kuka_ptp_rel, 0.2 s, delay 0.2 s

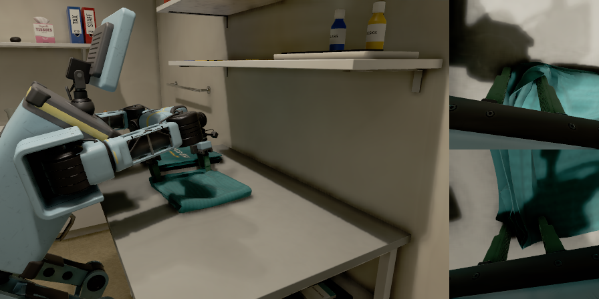R joints 136 -5 -96 101 91 -93 104, 401 76 799, 17 -16 -97, 1 -99 17, 44. L joints 128 23 -90 82 92 -79 59, 612 71 798, 9 -19 -98, -1 -98 19, 42. Torso joints 252. Base. Camera 54 -1047 1236, 48 83 -27, 86 -50 0

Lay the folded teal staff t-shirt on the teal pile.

R: PTP_REL {A1 0.08, A2 -0.12, A3 -0.05, A4 -0.22, A5 0.30, A6 -0.38, A7 -0.24}
R: GRIP(39.7)
L: PTP_REL {A1 0.34, A2 0.15, A3 -0.39, A4 0.15, A5 0.53, A6 0.59, A7 -0.01}
L: GRIP(36.6)
